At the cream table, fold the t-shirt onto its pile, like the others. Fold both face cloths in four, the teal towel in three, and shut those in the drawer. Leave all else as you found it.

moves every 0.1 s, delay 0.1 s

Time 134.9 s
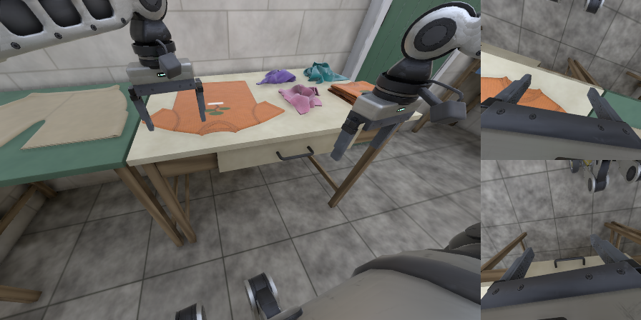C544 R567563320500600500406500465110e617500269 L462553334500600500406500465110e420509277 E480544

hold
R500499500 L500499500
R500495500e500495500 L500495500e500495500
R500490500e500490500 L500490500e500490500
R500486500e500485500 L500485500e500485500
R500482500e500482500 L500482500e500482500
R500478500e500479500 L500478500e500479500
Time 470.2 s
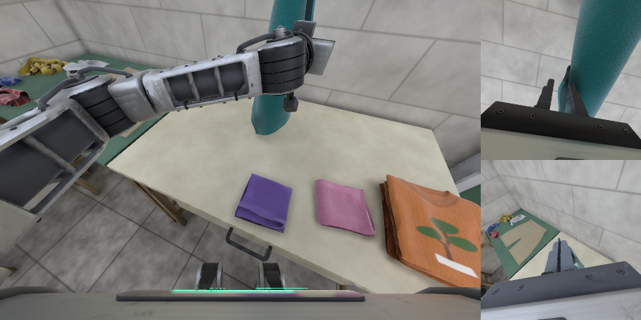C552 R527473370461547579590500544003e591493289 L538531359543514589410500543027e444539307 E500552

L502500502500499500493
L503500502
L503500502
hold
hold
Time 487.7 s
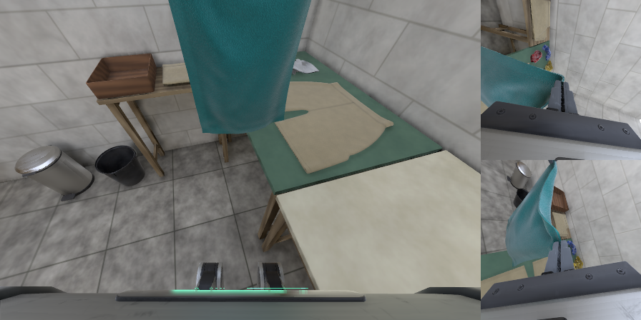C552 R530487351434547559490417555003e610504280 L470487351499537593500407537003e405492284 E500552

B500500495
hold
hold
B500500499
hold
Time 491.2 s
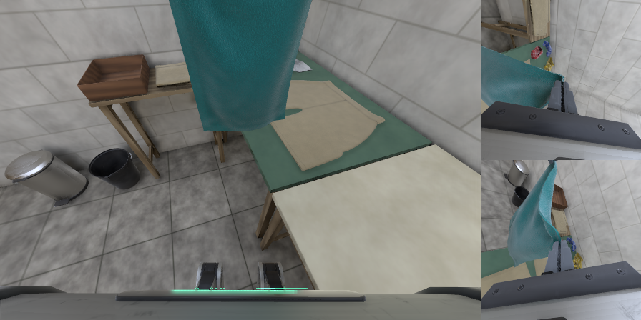C552 R530487351434547559490417555003e610504280 L470487351499537593500407537003e405492284 E500552

hold
hold
hold
hold
hold
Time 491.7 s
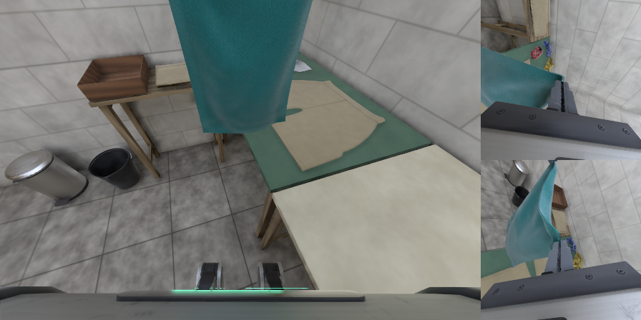C552 R530487351434547559490417555003e610504280 L470487351499537593500407537003e405492284 E500552

hold
hold
hold
hold
hold
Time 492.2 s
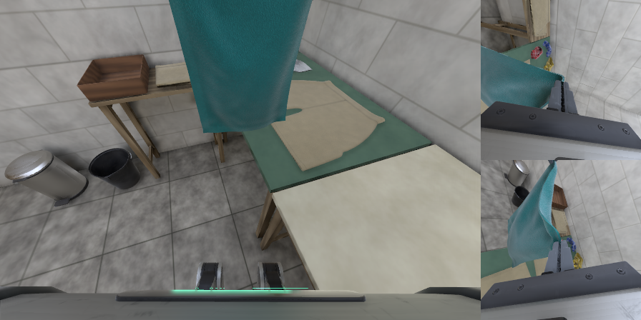C552 R530487351434547559490417555003e610504280 L470487351499537593500407537003e405492284 E500552

hold
hold
hold
hold
hold
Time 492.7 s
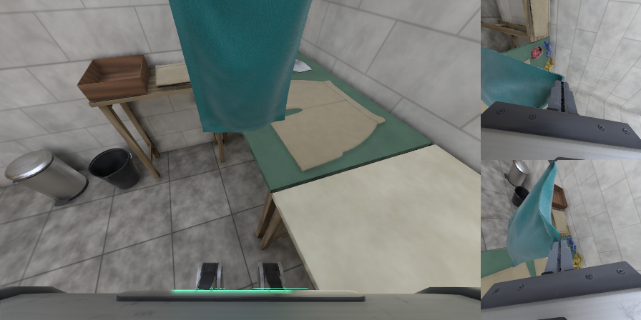C552 R530487351434547559490417555003e610504280 L470487351499537593500407537003e405492284 E500552

hold
hold
hold
hold
B495500500
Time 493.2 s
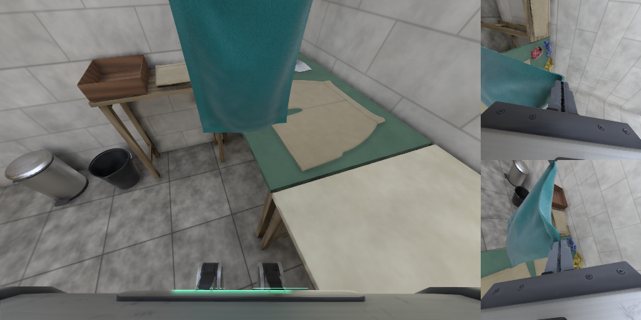C552 R530487351434547559490417555003e610504280 L470487351499537593500407537003e405492284 E500552

B484500500
B475500500
B475500500
B486500500
hold
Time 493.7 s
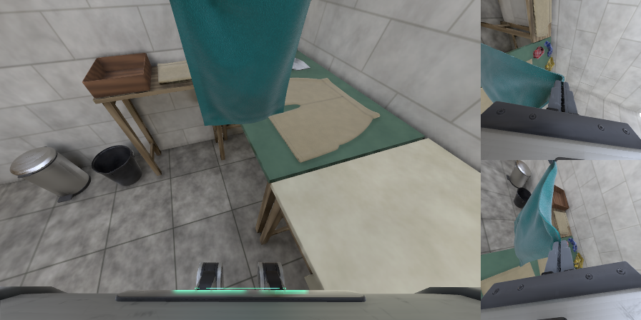C552 R530487351434546559490417554003e610504281 L471487350499537593500407537003e405492285 E500552

B502500499
B502500498
B501500497
B500500497
B500500497
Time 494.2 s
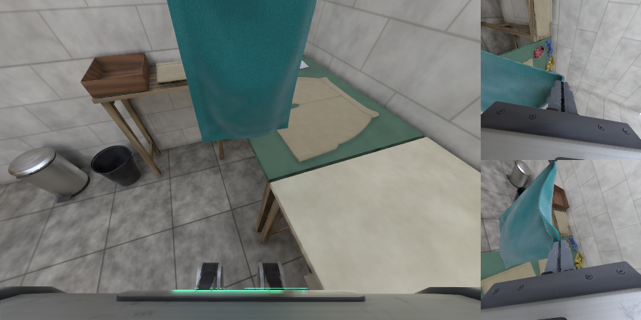C552 R530487351434547559490417555003e610504280 L470487351499537593500407537003e405492284 E500552

B500500496
B500500495
B500500495
B500500494
B499500493
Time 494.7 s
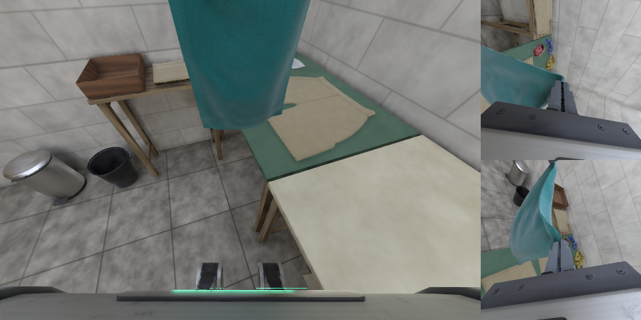C552 R530487351434547559490417555003e610504280 L470487351499537593500407537003e405492284 E500552

B499500493
B505500506
B511500512
B513500514
hold
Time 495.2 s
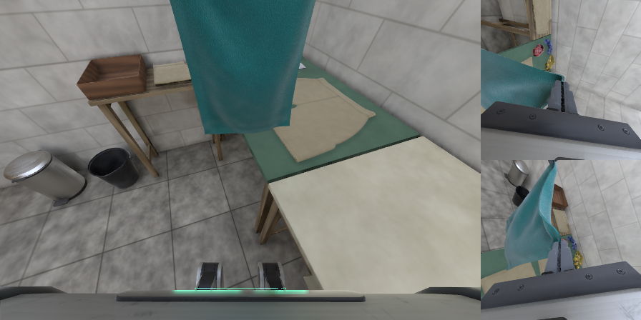C552 R530487351434547559490417555003e610504279 L471487350499537593500407537003e405492284 E500552

hold
hold
hold
hold
hold
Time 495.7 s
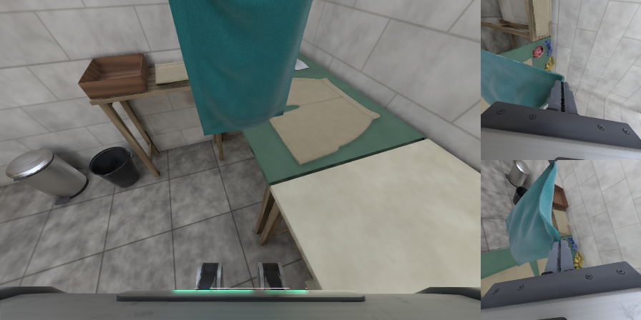C552 R530488351434547559490417555003e610504279 L470488351499537593500407537003e405492284 E500552

hold
hold
hold
hold
hold
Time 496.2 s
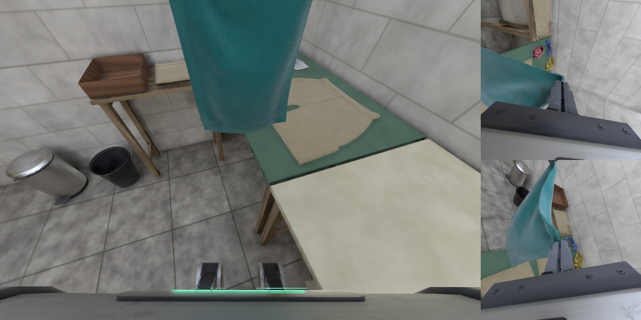C552 R530487351434547559490417555003e610504280 L470487351499537593500407537003e405492284 E500552

hold
hold
hold
hold
B500500506
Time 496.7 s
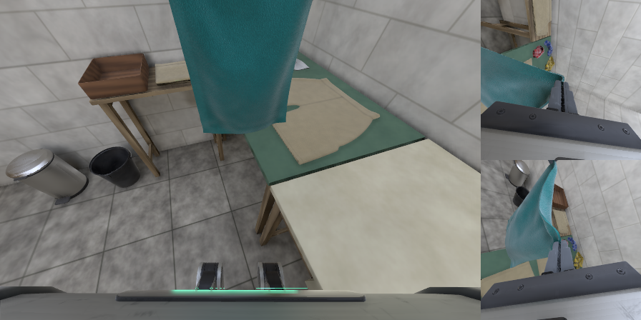C552 R530487351434547559490417555003e610504280 L471487351499537593500407537003e405492284 E500552

B501500518
B503500532
R498500501 L498500500 B504500545
B505500557
L498500500 B506500566
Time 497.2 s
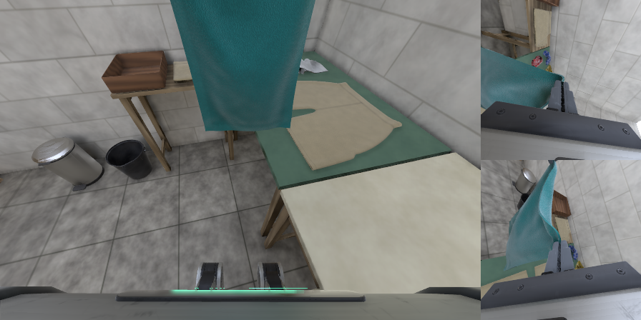C552 R530487351434547559490417555003e609504280 L470487350499537593500407537003e405492284 E500552

R499500500 B506501571
R499500500 B506501573
B506500571
B506500566
B505500559
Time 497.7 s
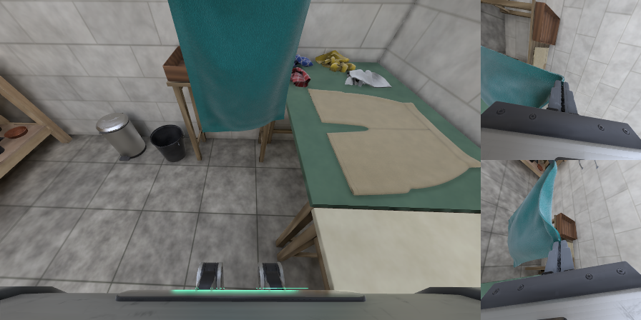C552 R529487351434547559490417555003e609504280 L470487351499537593500407537003e405492284 E500552

B504500549
R501500499 B503500536
B502500521
L502500500 B503500508
R502500499 B512500500
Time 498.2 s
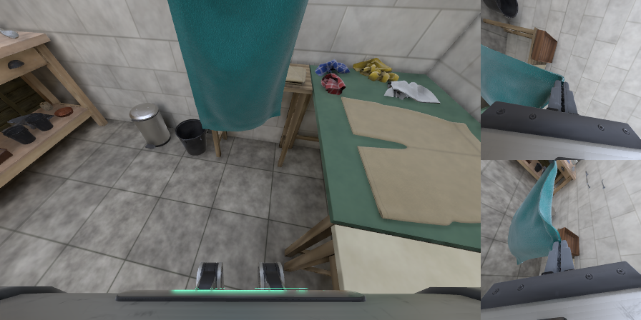C552 R530487351434547559490417555003e610504280 L470487351499537593500407537003e405492284 E500552

R502500500 B527500499
B539500500
L500502504 B542500500
B534500500
B517500500
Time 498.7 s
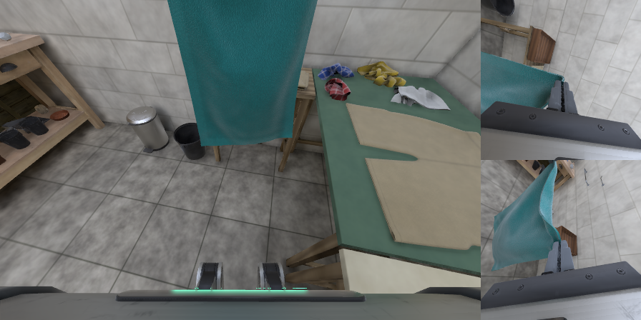C552 R530488351434547559490417555003e610504279 L470488351499538593500407538003e405492283 E500552

hold
hold
hold
R500501502
hold
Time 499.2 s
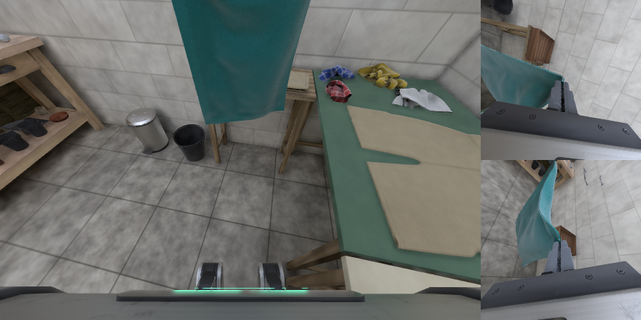C552 R530487351434547559490417555003e610504280 L471487351499537593500407537003e405492284 E500552

hold
hold
hold
hold
B499500496
